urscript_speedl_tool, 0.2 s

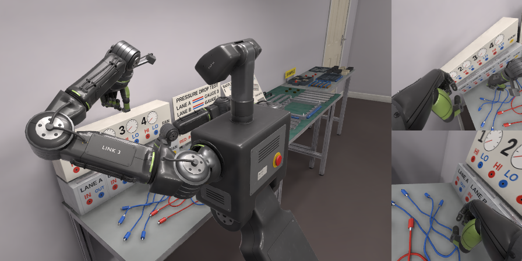R -244 654 951, 1 96 -27, -100 0 -5, 5, tips 17 33 107, 18 61 108, 6 43 74, -10 40 66, -21 39 59. L -268 301 836, 0 100 0, 75 0 -67, 4, tips 17 -33 106, 18 -61 108, 6 -44 74, -10 -40 66, -22 -39 60. Base. Camera 738, -3 42 91, 100 6 0

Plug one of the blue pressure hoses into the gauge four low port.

speedl(in_tool([-0.202, -0.120, -0.041, 0.16, -0.26, -0.68]), a=5) # right
rq_move(243) # right
set_thumb([0.000, 0.000, 0.000]) # right
set_index([0.000, 0.000, 0.000]) # right
set_middle([0.000, 0.000, 0.000]) # right
set_ring([0.000, 0.000, 0.000]) # right
set_little([0.000, 0.000, 0.000]) # right
speedl(in_tool([0.000, 0.000, 0.000, 0.00, 0.00, 0.00]), a=5) # left
rq_move(243) # left
set_thumb([0.000, 0.000, 0.000]) # left
set_index([0.000, 0.000, 0.000]) # left
set_middle([0.000, 0.000, 0.000]) # left
set_ring([0.000, 0.000, 0.000]) # left
set_little([0.000, 0.000, 0.000]) # left
set_base([0.000, 0.000, 0.00])
